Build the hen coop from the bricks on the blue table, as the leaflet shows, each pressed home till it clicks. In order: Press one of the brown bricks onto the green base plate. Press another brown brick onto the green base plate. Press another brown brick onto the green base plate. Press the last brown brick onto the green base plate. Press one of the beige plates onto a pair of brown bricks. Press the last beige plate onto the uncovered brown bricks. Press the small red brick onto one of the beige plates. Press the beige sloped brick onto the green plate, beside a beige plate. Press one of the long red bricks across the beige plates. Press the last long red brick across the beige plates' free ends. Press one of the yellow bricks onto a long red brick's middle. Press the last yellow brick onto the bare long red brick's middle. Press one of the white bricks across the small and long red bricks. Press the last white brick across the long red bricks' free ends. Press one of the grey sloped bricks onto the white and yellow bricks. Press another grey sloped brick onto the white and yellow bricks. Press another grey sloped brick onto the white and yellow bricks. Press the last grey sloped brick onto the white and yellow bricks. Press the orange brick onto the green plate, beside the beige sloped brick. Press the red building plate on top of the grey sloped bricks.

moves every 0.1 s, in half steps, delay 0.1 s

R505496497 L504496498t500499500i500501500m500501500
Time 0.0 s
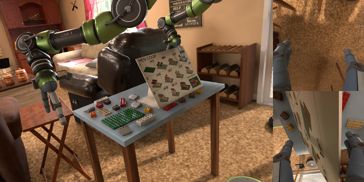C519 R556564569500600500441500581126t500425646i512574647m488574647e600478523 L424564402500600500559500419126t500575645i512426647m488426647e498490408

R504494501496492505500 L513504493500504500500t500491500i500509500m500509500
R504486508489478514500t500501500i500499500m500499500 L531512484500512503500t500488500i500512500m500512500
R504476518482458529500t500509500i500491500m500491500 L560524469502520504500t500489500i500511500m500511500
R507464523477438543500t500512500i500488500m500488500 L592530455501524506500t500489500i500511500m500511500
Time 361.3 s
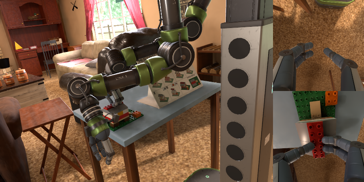C519 R461591471498600501566502425017t500482626i512516629m488516629e555515479 L461602387500600500564500424035t500527646i512475647m488475646e532531423

R503480500
R503458500t500496500i500505500m500505500
R504422498t500486504i500515501m500515501
R510396493t500482511i500518508m500518508
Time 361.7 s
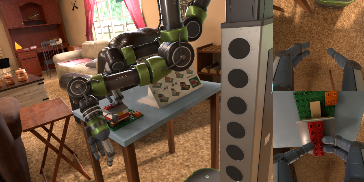C519 R461587471498600500566502425022t500479627i512519629m488519629e557516479 L461602387500600500564500424043t500531646i512471647m488471647e532531423

R519372479t500485510
R531364466t500491506i500510507m500510507
R546368450
R554380438
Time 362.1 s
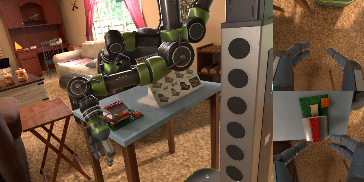C519 R465565467497600500566502425057t500462637i512536638m488536638e561518478 L461602387500600500564500424043t500531646i512471647m488471647e532531423

R550402443
R539426457
R523454478
hold
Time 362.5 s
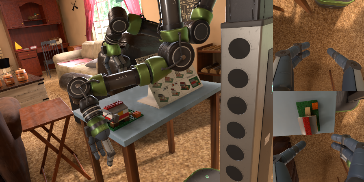C519 R472549458497600500566502425059t500461637i512538639m488538639e563518475 L461602387500600500564500424043t500531646i512471647m488471647e532531423

hold
hold
hold
hold
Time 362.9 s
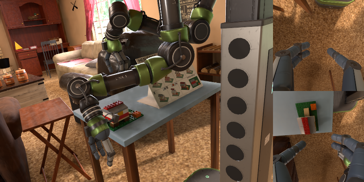C519 R473548458498600500566502425059t500461637i512538639m488538639e562518475 L461602387500600500564500424043t500531646i512471647m488471647e532531423

hold
R504498498 L504498501
hold
hold
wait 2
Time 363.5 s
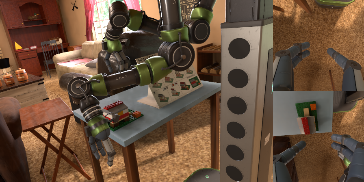C519 R473548457498600500566502425059t500461637i512538639m488538639e562518475 L461602387500600500564500424043t500531646i512471647m488471647e532531424

hold
hold
hold
hold
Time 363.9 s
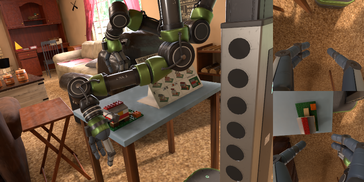C519 R473548457498600500566502425059t500461637i512538639m488538639e562518475 L461602387500600500564500424043t500531646i512471647m488471647e532531424

hold
hold
hold
hold
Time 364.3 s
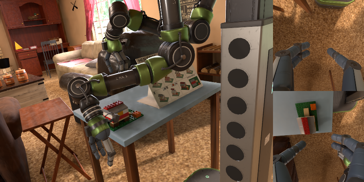C519 R473548457498600500566502425059t500461637i512538639m488538639e562518475 L461602387500600500564500424043t500531646i512471647m488471647e532531424

done
